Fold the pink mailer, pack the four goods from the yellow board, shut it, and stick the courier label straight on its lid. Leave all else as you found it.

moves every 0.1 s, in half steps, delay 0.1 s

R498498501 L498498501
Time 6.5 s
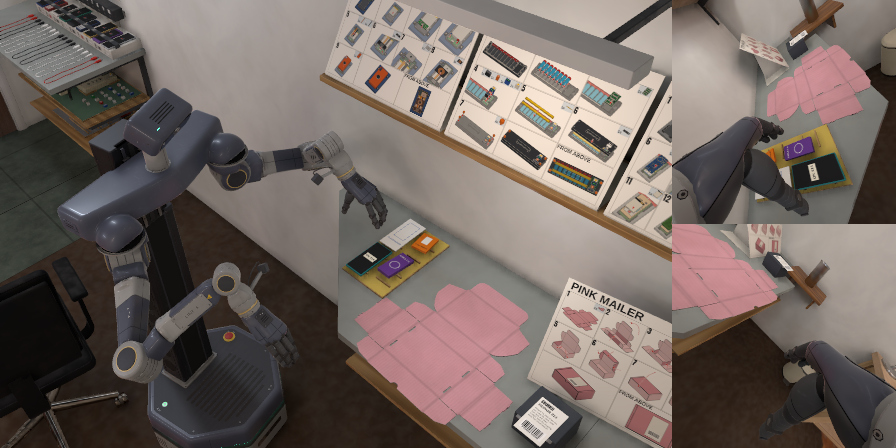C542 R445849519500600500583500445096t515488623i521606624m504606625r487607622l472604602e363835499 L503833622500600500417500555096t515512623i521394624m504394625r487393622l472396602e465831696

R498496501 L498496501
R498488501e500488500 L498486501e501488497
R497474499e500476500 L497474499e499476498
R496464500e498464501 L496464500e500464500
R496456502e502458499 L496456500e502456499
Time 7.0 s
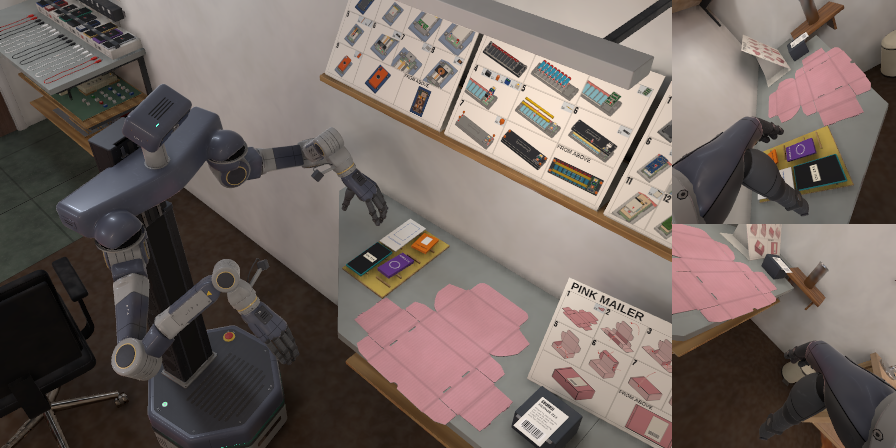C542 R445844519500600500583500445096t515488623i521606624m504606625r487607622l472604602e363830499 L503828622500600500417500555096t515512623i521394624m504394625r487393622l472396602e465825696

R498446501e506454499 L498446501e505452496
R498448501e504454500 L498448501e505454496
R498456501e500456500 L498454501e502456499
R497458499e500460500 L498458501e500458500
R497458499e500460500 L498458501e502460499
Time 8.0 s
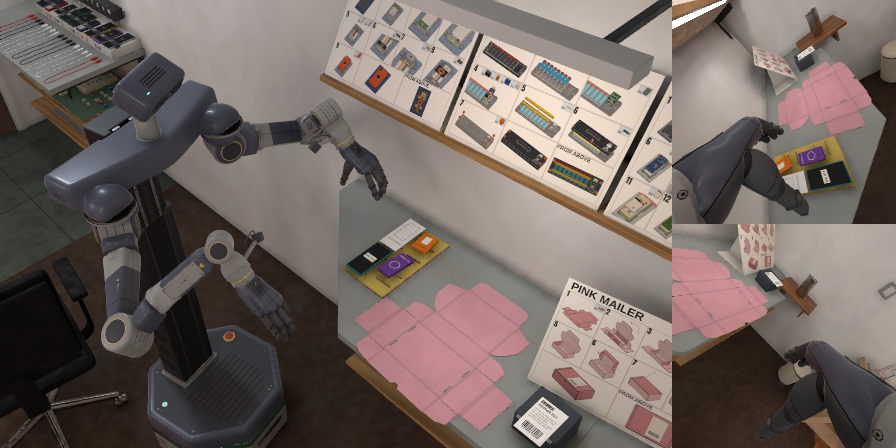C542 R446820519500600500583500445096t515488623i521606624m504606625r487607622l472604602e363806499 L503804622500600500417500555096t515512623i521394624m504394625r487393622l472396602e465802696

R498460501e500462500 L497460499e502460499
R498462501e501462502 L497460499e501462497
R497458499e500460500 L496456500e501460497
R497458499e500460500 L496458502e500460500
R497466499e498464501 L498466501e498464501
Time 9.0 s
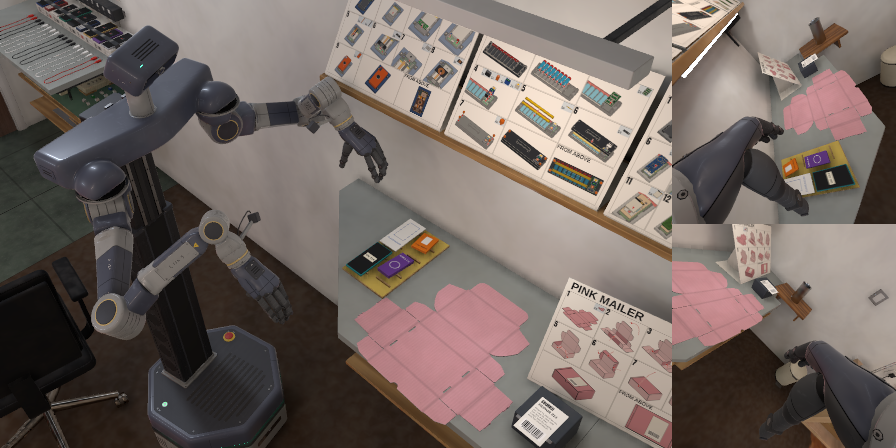C542 R445806519500600500583500445096t515488623i521606624m504606625r487607622l472604602e362791499 L503790622500600500417500555096t515512623i521394624m504394625r487393622l472396602e464787696

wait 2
Li499500500m500505500r500501500
Li497500500m500529496r500518501l500505503
Li496500500m501553477r501548490l503533506
Li495500500m502552460r502563461l507560489
R498498501 Lm502531456r502544449l507557460
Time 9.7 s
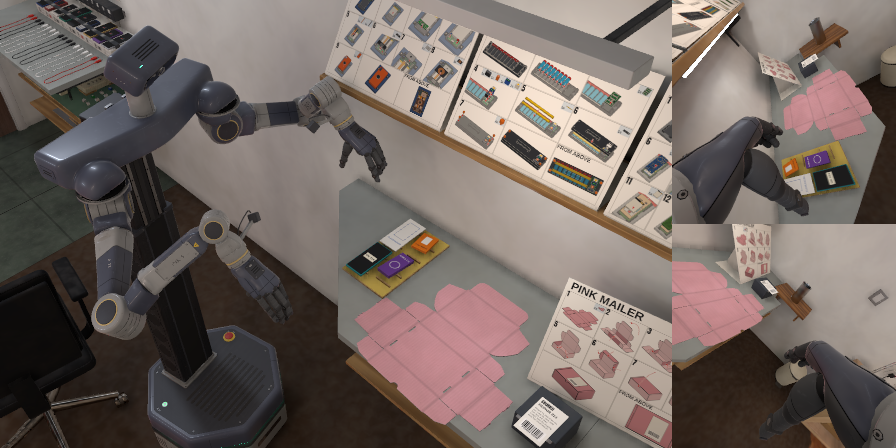C542 R445806519500600500583500445096t515488623i521606624m504606625r487607622l472604602e363791499 L503790622500600500417500555081t515512623i518395624m505437612r488429618l474417609e465787696

Lm501511471r501517458l502529455
Ll501505470
Lr501500494l501499489
Ll501500496
Lr500500498
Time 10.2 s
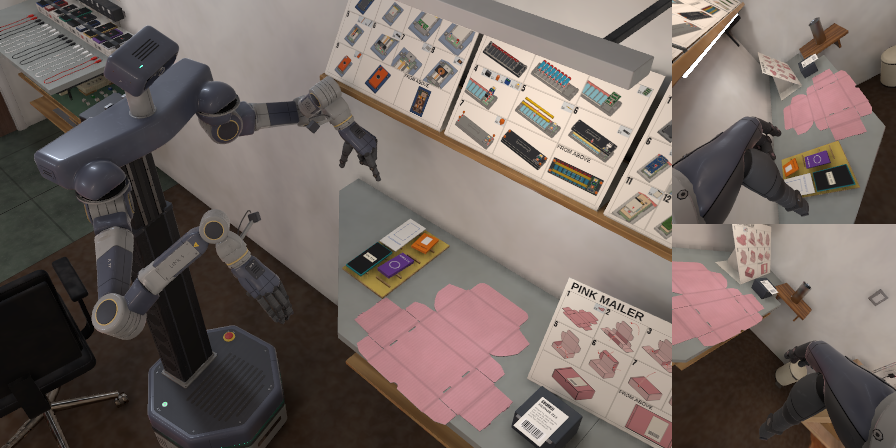C542 R446805519500600500583500445096t515488623i521606624m504606625r487607622l472604602e363791499 L503790622500600500417500555071t515512623i515395624m506457575r490460568l479461561e465787696

Rm500499500 Ll500500499
Ri498500500m500488501r500494501l500499500
Ri496500500m500457488r500467498l502482507
Ri495500500m502442464r502438474l505451500
Rm502456455r502445453l507438474
Ri498500500m502480466r503470452l505457455
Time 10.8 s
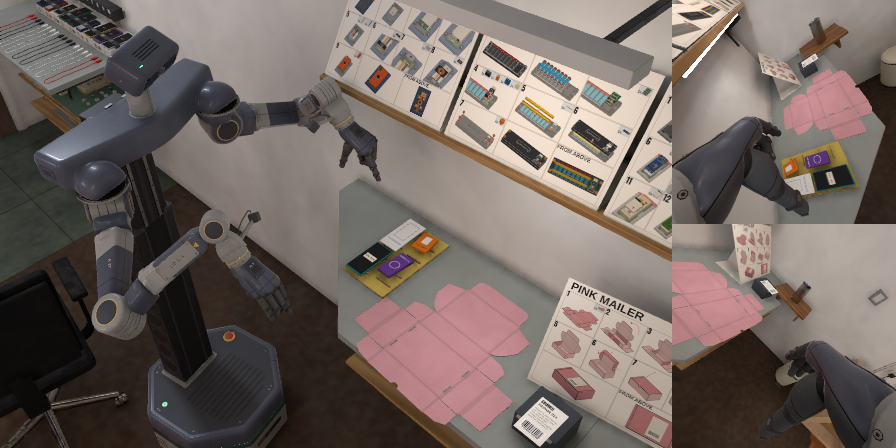C542 R446805519500600500583500445076t515488623i517605624m505553602r487555609l474568608e363791499 L503790622500600500417500555071t515512623i515395624m506457574r490460566l479461560e465787696

Rm501495485l503484459
Rm500498493l500499480
Rm500500495
Rr500500498l501500498
Rl501501499
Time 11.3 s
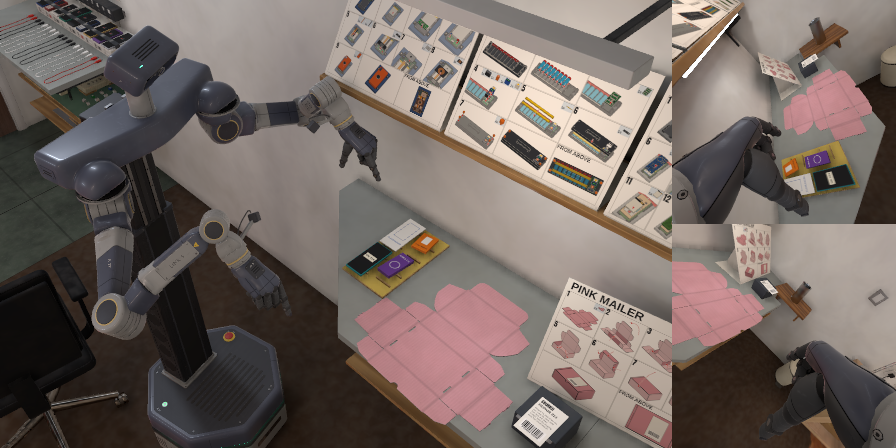C542 R446805519500600500583500445072t515488623i516605624m506543576r490540570l478538561e363791499 L503790622500600500417500555071t515512623i515395624m506457574r490460566l479461560e465787696

Rr500500498 L497498497
Rr500500498 L496500491497502499500
L496502478494504496500e505518482
L495504465491506495500e507528472
L494506454489510496500e506534466
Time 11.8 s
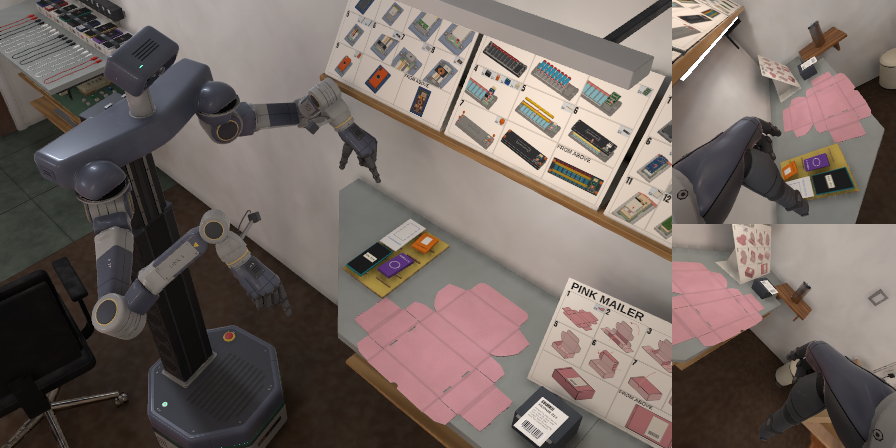C542 R445805519500600500583500445072t515488623i515605624m506544574r490540567l479539560e363791499 L503790619501600497418503557071t515512623i515395624m506457574r490460566l479461560e465791693

L492508444487512495500e505540458
L488510435484512494500e503548450
L483510426480512494500e498556444
L477512418477512493500e493560437
L469516415477512493500e484564432
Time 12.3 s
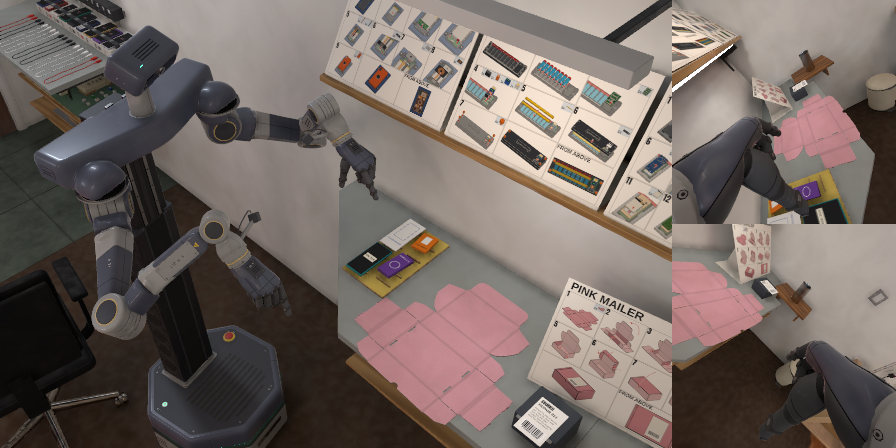C542 R446805519500600500583500445072t515488623i515605624m506544574r490540567l479539560e363791499 L500793600505598481425516564071t515512623i515395624m506457574r490460566l479461560e465804679

L464518413478512495500e475568428
L457520412478512495500e464570426
L450526415477512498500e452570430
L442530419478510499500e438570434
L436534424479508499500e428566439
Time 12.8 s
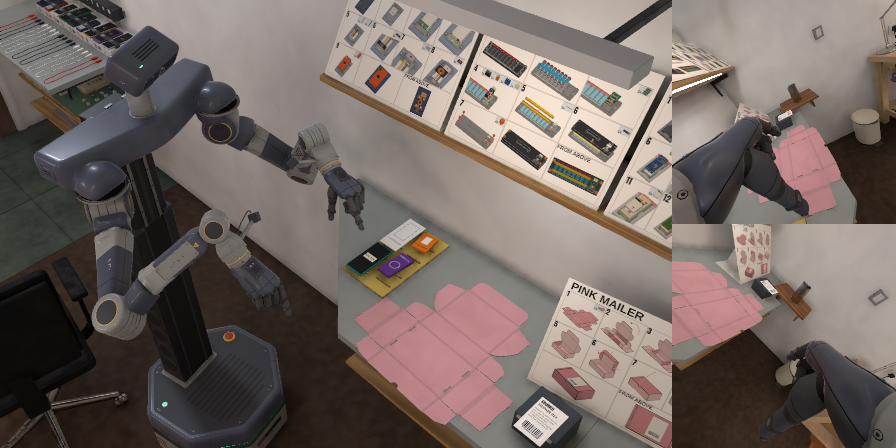C542 R445806519500600500583500445072t515488623i515605624m506544574r490540567l479539560e363791499 L489799575505592460434533567071t515512623i515395624m506457574r490460566l479461560e454823660

L431540433484508499500e417562450
L427546442487506500500e411556460
L423552452488506499500e404550474
L421556462e402542488
L419558474497504497500e403532501
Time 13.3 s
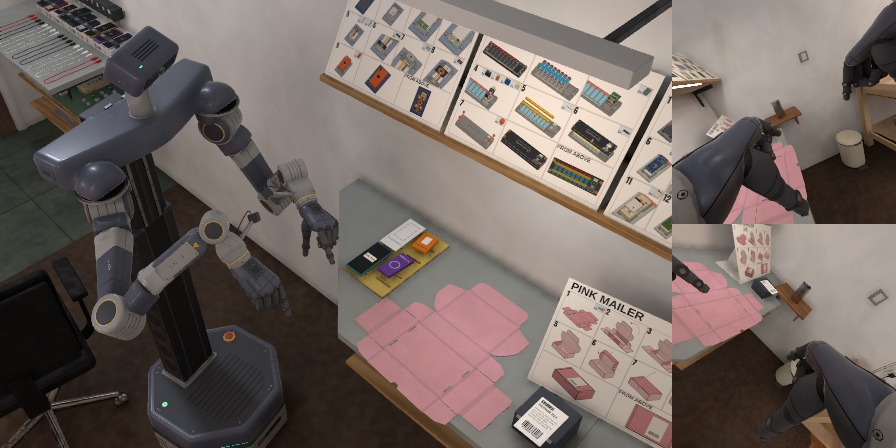C542 R445806519500600500583500445072t515488623i515605624m506544574r490540567l479539560e363791499 L470812557503586448438542567071t515512623i515395624m506457574r490460566l479461560e429838650

L418560485500504496500e406526515
L419564496505504496500e411518526
L421562506506506493500e418510536
L428560516507508492500
L433556522509508491500
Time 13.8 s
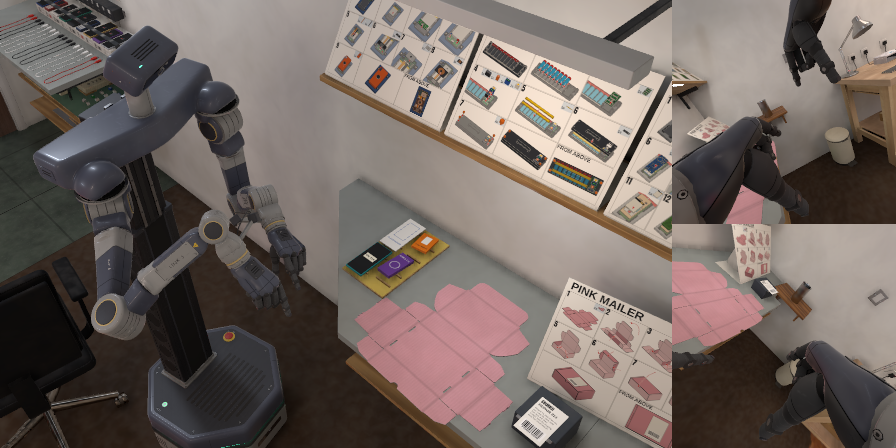C542 R445806519500600500583500445072t515488623i515605624m506544574r490540567l479539560e363791499 L448829555505587451444543571071t515512623i515395624m506457574r490460566l479461560e405842659

L437552527510508489500
L444548531512508488500e458490552
L451540532512508488500e473488552
L457534531510508489500e478488548
L466530531508506490500e482488542
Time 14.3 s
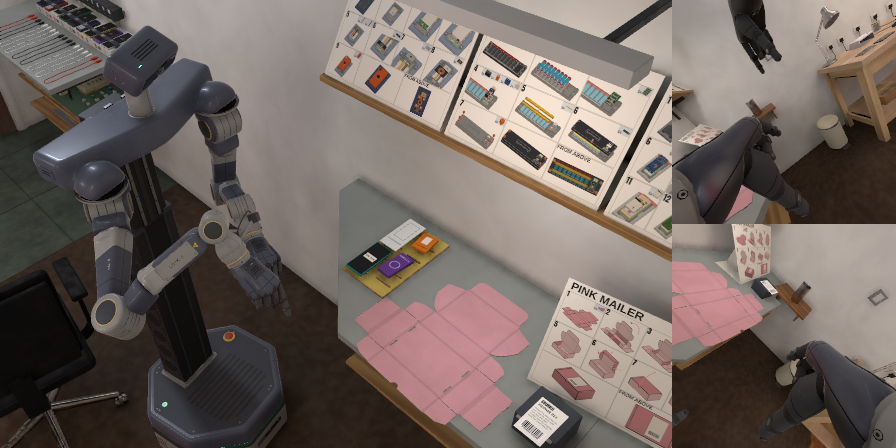C542 R445805519500600500583500445072t515488623i515605624m506544574r490540567l479539560e363791500 L433843563511591460454541579071t515512623i515395624m506457574r490460566l479461560e393840673

L472524526507506490500e488490536
L479518521506506493500e493490528
L483512517504506494500e496492520
L490506511503504497500
L494502507
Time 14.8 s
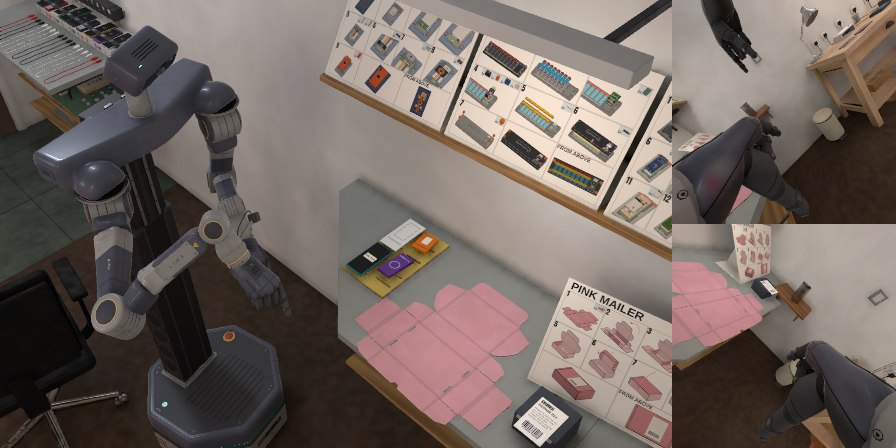C542 R445806519500600500583500445072t515488623i515605624m506544574r490540567l479539560e363791499 L427848568516592464462540584071t515512623i515395624m506457574r490460566l479461560e391837681

hold
hold
hold
hold
hold
L499498503
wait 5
R501498502500498500500
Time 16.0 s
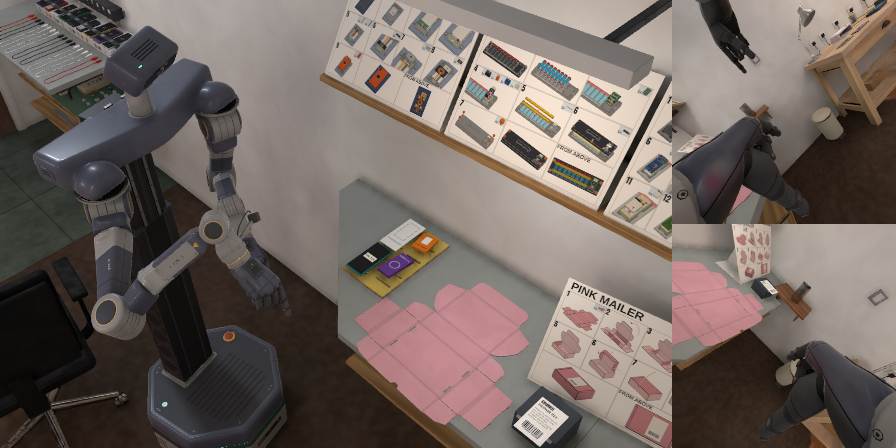C542 R445806519500600500583500445072t515488623i515605624m506544574r490540567l479539560e363791499 L426848569516592464462539584071t515512623i515395624m506457574r490460566l479461560e391837681

R504494505500494500500e506508504
R508490507497490499500e513516509
R511488510497484499500e519522513
R514488511498478501500e524528518
R516488510498474501500e529534524
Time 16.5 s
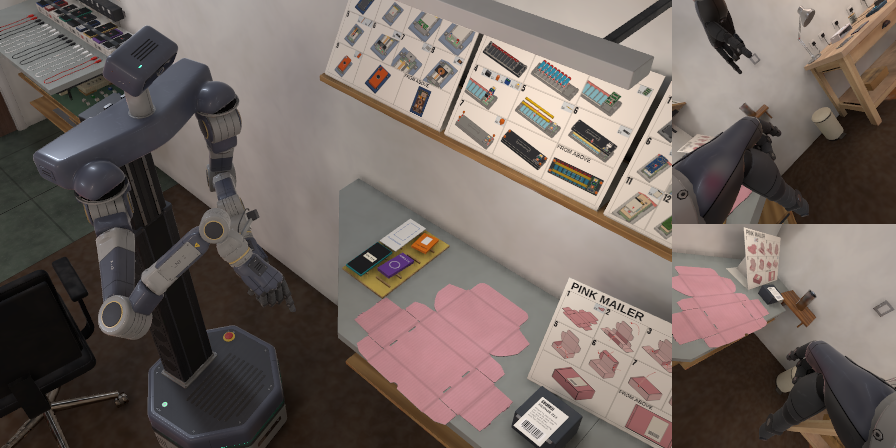C542 R448803520500600499590500455072t515488623i515605624m506544574r490540567l479539560e367796502 L426848569516592464462539584071t515512623i515395624m506457574r490460566l479461560e391837681

R518490509497470499500e531540530
R517494508497466499500e535544537
R515500508498462501500e535546541
R513510505496460502500e533546548
R511520504496460502500e532550554
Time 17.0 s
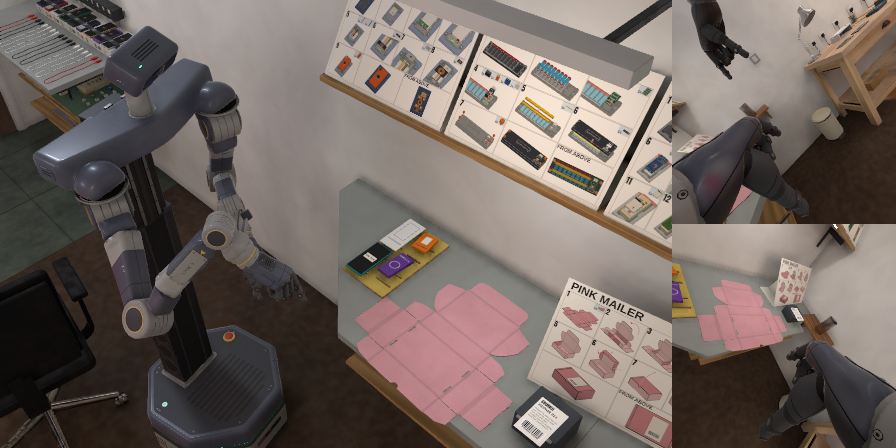C542 R453803521500600497599500488072t515488623i515606624m506544574r490540567l479539560e376808513 L426848569516592464462539584071t515512623i515395624m506457574r490460566l479461560e391837681

R506532504496458502500e529550557
R502544504499458503500e523548560
R498556505499456503500e518546562
R494566507499456503500e512544563
R489572510499458503500e506540561
